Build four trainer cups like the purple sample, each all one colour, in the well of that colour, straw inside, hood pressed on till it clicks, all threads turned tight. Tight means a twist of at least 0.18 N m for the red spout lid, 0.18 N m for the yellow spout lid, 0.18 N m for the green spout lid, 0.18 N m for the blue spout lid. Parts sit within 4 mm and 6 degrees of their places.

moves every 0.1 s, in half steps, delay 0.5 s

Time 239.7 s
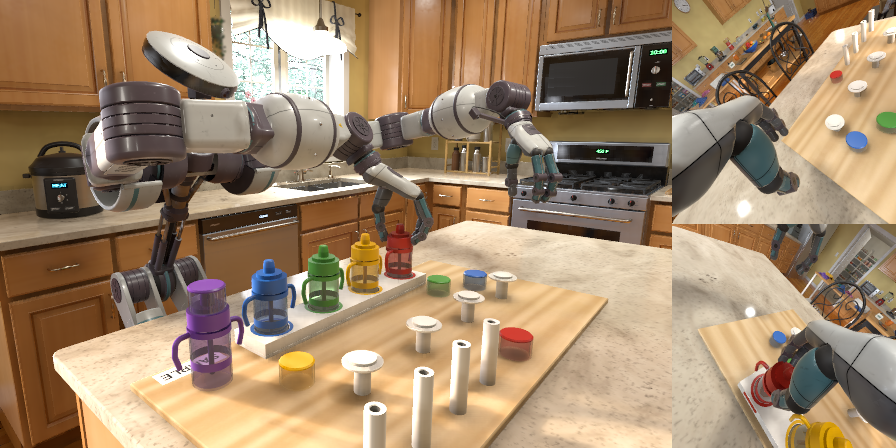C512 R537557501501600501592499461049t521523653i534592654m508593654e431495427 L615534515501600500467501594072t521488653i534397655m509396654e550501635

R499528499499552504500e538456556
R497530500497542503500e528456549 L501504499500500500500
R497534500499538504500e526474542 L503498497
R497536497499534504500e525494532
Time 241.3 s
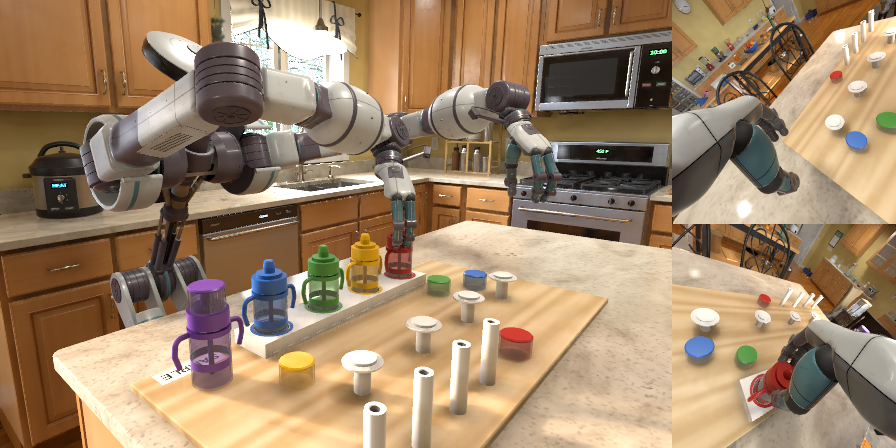C512 R538558501502600499495499400049t522523653i534591654m508592653e455479456 L615533515501600499467501594072t521488653i534397655m509396654e550501635

hold
hold
R496530499501506501500e507526496
R496530499501510501500e510534496
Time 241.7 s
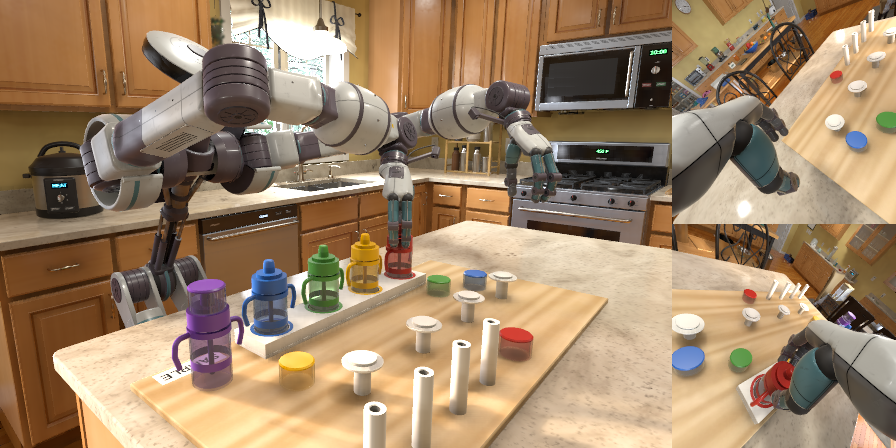C512 R538558500502600499479499402049t520523653i534590654m509592653e457481458 L615534515501600499467501594072t521488653i534397655m509396654e550501635

R496530499500510503500e510542493
R497530500500510503500e510544493
hold
hold
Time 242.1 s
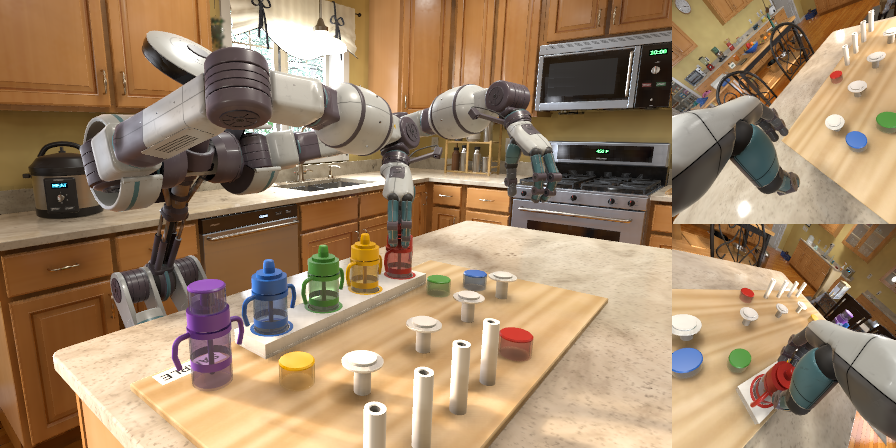C512 R538558500502600499477499403049t520522653i534590654m509592653e458482458 L615533516501600499467501594072t521488653i534397655m509396654e550501635

hold
hold
R496514499501496501500t502519497i499492499m500491498
R496500499501492501500t499500500i500499500m500499500e493482499
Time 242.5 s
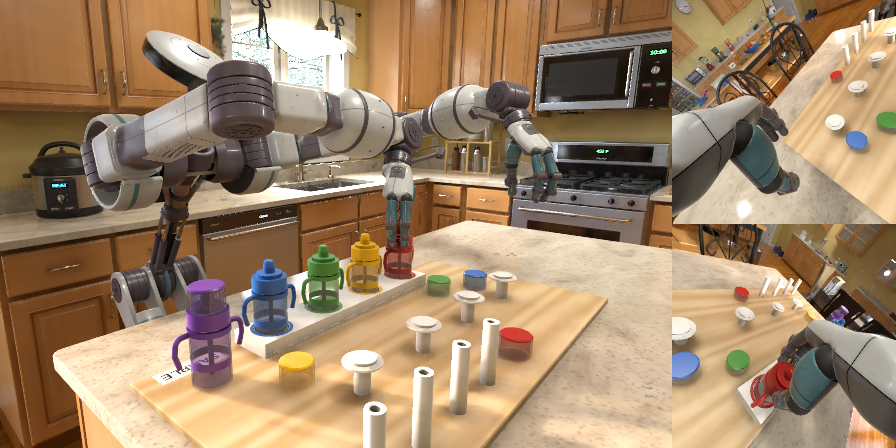C512 R538558500502600499472499404049t519522653i534590654m509592653e459487457 L615533515501600499467501594072t521488653i534397655m509396654e550500635

R497496500500494503500t499500500i500501500m500501500e493474504
R497496500t499500500
Ri500501500m500501500
Rt500500499i500501500
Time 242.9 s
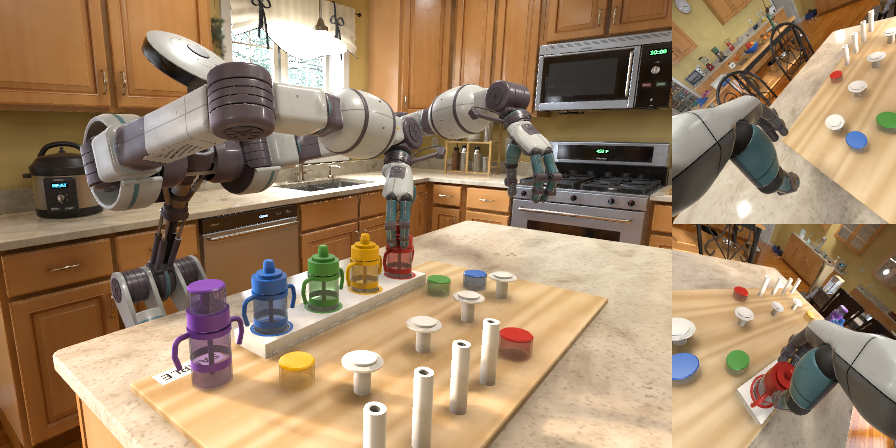C512 R538558500502600499473499404049t520522653i534590654m509592653e458487456 L615534515501600499467501594072t521488653i534397655m509396654e550501635

Rt500496500i500505500m500505500
Rt501494500i499508500m500508500
Rt502496500
R501498501t501500500i499502500m500501500 L499500499
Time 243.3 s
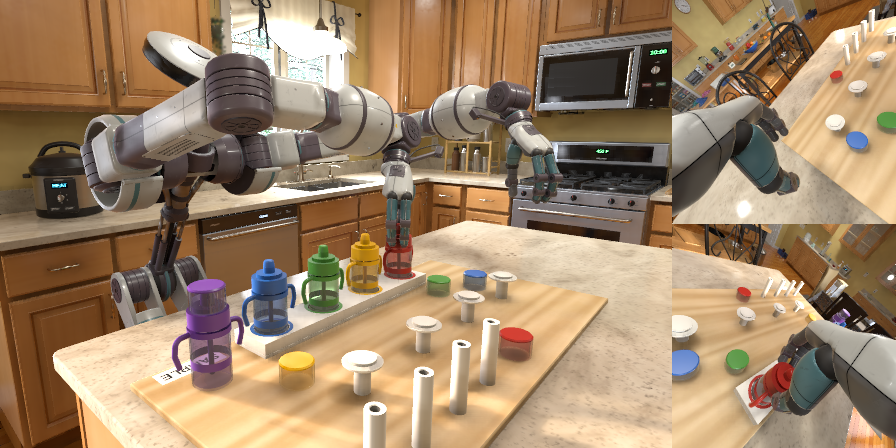C512 R537557500500600499475499403054t519519653i535592654m509594654e458483457 L615534515501600499467501594072t521488653i534397655m509396654e550501635

R501482501500498500500t501499501i500503501m500502501e492470506 L495492487500498500500
R499460499500496500500t500497501i500504501m500503501e485442513 L488484469
R491432486500494500500m500502500e466406515 L475492443500498500500
R482420466501490499500t500499500e450410497 L463508417500496500500
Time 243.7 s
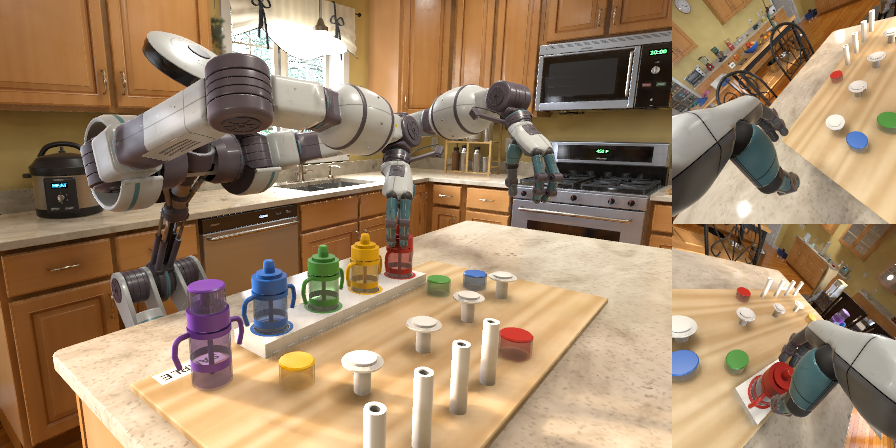C512 R538557500500600499475499403066t520515653i534599654m509601654e458483457 L615534515501600499467501594072t521488653i534397655m509396654e550501635

R470428438501490499500e437438465 L458522402501490499500
R458456413501490501500e429470438 L459532398501482499500
R454480404501482501500e420482427 L461536396499478499500
R455496405501474501500e415494421 L461540399499478499500
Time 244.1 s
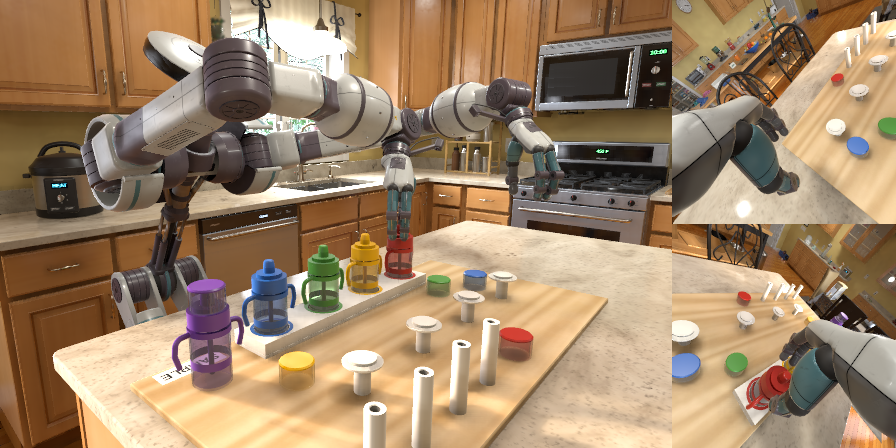C512 R537549499500600499478499402071t521512654i534603655m509604655e455472460 L613532509500600499466501594072t521488653i534397655m509396654e550499631

R454504406500468500500e409504419 L461542405499482499500
R451510404500468500500e402508420 L459542406499484499500
R449518402500470500500e401514425 L459542406500484500500
R451522401500474500500e402534423 L459544403500486500500
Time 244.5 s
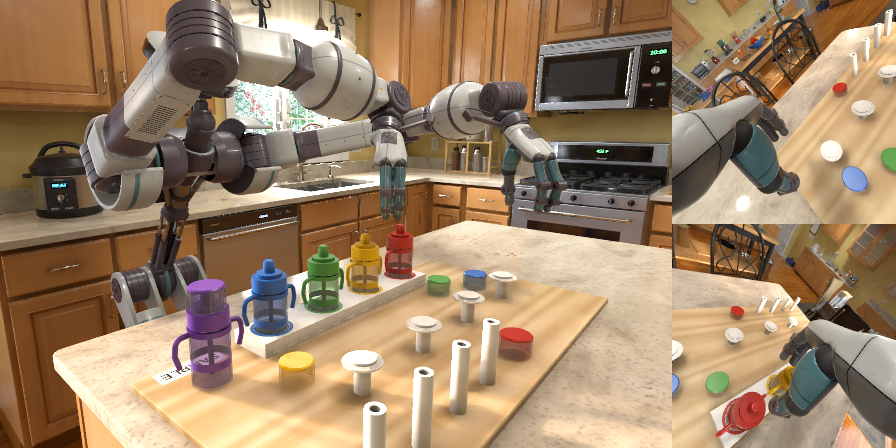C512 R529538483501600499488499401071t521512653i534603655m509603654e439462449 L604537488501600500455501590072t521488653i534397655m509396654e552497617

R451526401501476499500 L461544402499486499500
R452530402501478499500 L462546403499486499500
R452528402500478500500e400534446 L461542405499486499500e488506408
R451530404500476500500e398534453 L461544408499488499500e481504404
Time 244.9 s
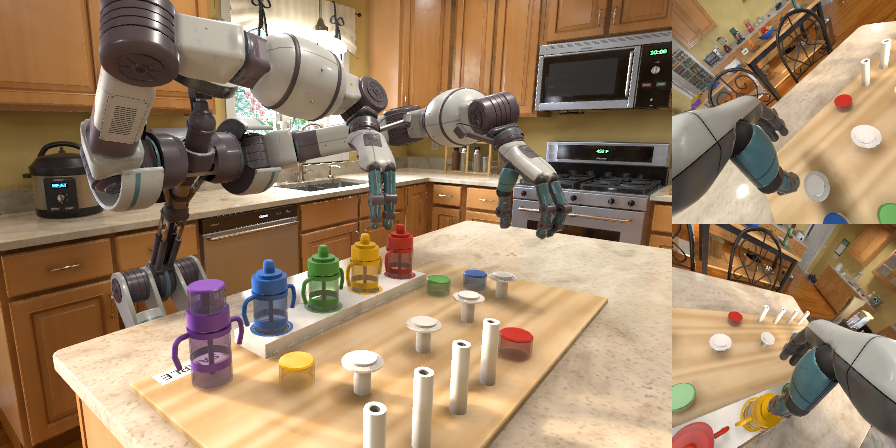C512 R520540466500600499508499400071t521512653i534603655m509603654e424463436 L596545470501600499445501584072t521488653i534397655m509396654e553496605

R452530405499474499500e394538457 L459542406499488499500
R452534405500470497500e392544463 L459544406501486499500
R454536406501466499500e392546469 L464540410501486499500
R454536409501466499500e396546476 L468536420499490499500
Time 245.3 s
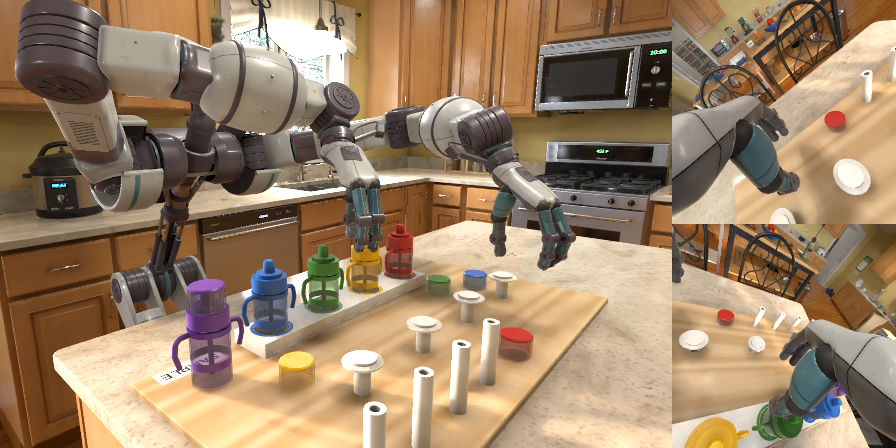C512 R509546442500600500528500404071t521512653i534603655m509604654e398473418 L587555447500600499436501577072t521488653i534397655m509396654e551497581

R455540411501476499500e409542482 L477524443499492499500
R458544413500486497500 L485518466499494499500
R463550423499492499500 L494506483
R467556436500494500500
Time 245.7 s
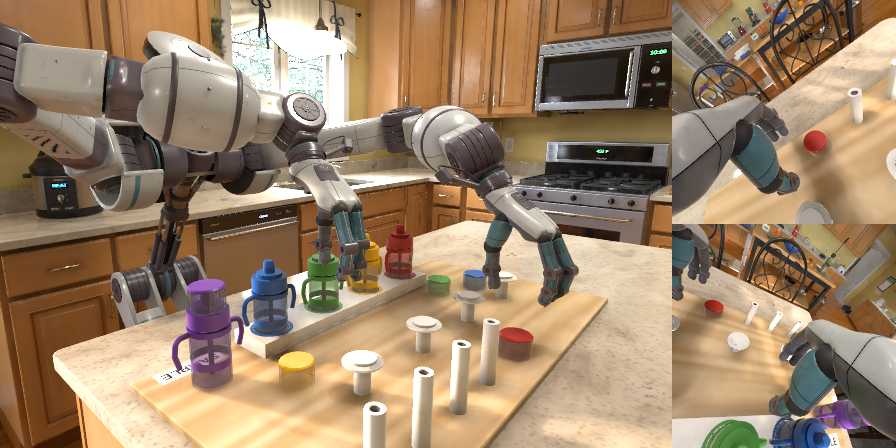C512 R499553422500600499549499413071t521512653i534603655m509604654e376481411 L579564427500600500429500570072t521488653i534397655m509396654e546500560

R479546458500494500500
R490534479499494499500e483516498
R497518494e497504500
hold
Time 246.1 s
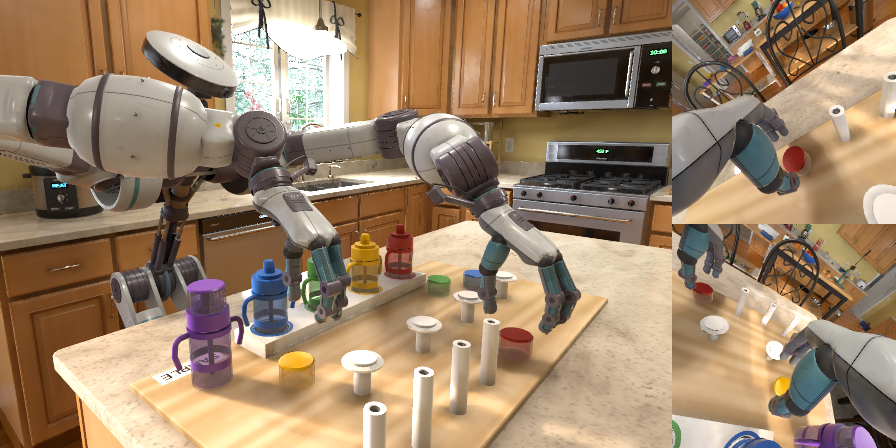C512 R489562404500600499560499420071t521512653i534603655m509604654e359490408 L575568418501600499426501567072t521488653i534397655m509396654e542502551

hold
hold
L499516501t500498500i500501500m500501500
L497532503t500494500i500505500m500505500
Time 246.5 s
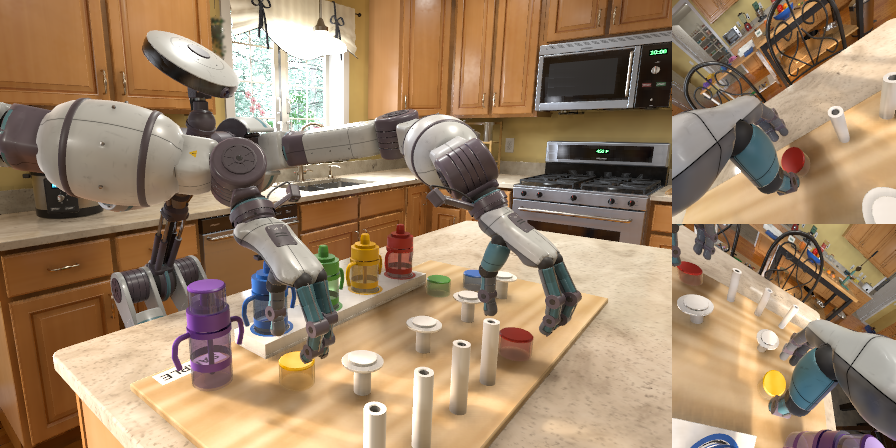C512 R487570398500600499563499423071t521512653i534603655m509604654e355495407 L575568418501600499426501567072t521488653i534397655m509396654e542502551

L499542501501500501500
R501500499 L500540500t500495500i500505500m500505500
L500534500t500496500i500505500m500505500
L500522500t500496500i500505500m500505500
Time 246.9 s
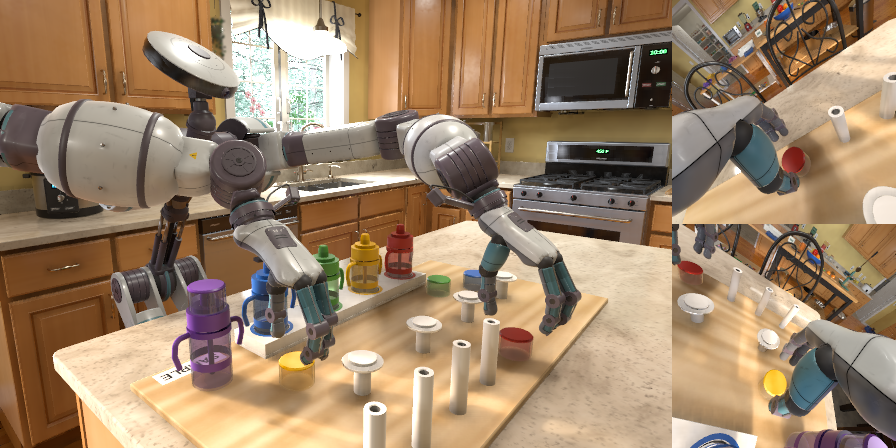C512 R487570398500600499563499423071t521512653i534603655m509604654e355495407 L575569418501600499426502567071t522488653i534397655m509396654e542502551

Lt500496500i500505500m500505500
Lt500497500i500505500m500505500
Lt500497500i500505500m500505500
Lt500497500i500505500m500505500
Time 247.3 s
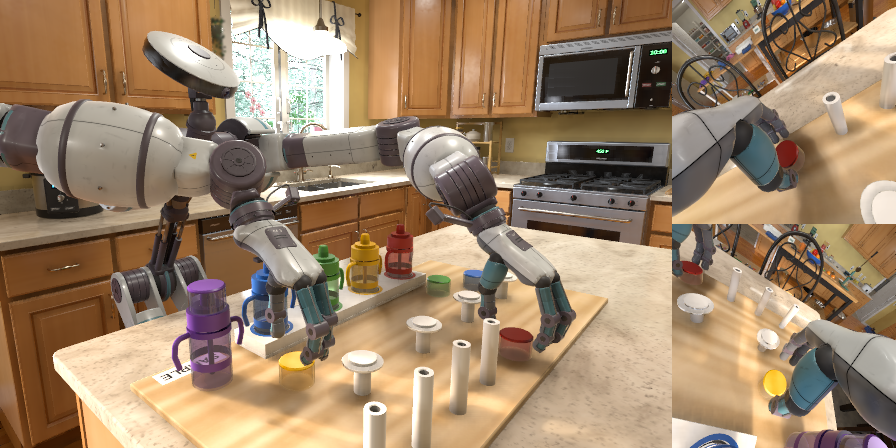C512 R487570397500600499563499423071t521512653i534603655m509604654e355495407 L575577418500600500426501567058t522481653i534403655m509403654e543507550

Lt500501500i500505500m500505500
Lt500494499i499503499m500502499
Lt501479496i499508498m500507497
Lt503465491i498514496m500513495
